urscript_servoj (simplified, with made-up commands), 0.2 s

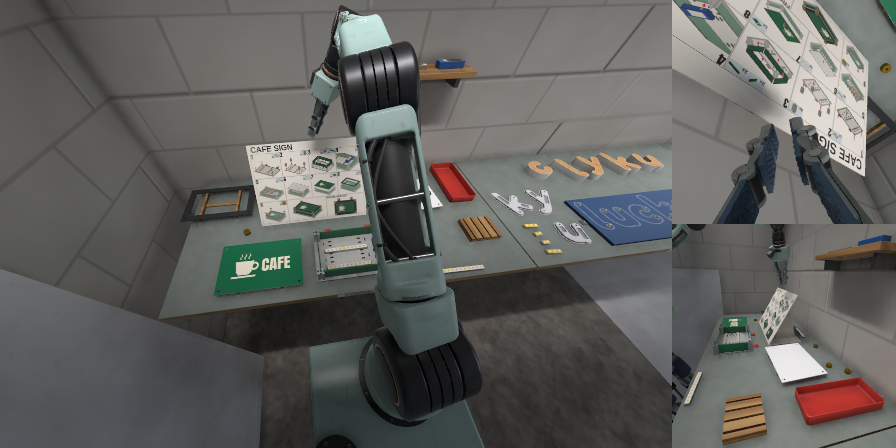R joints -8 43 -17 53 32 75 115, 709 89 322, 22 32 -92, -83 56 0, 17. Torso joints 379. Base. Head -8 50. Camera -5 124 691, 63 -9 -77, -15 -99 0
servoj([-0.1343, 0.7473, -0.2901, 0.9309, 0.5603, 1.3062, 2.0032])
rq_move(224)
set_torso([0.379])
set_base([0.000, 0.000, 0.0000])
set_head([-0.1476, 0.8798])

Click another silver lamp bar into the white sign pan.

servoj([-0.1618, 0.7486, -0.3196, 0.9232, 0.5539, 1.2795, 2.1133])
set_base([0.000, 0.000, 0.0003])
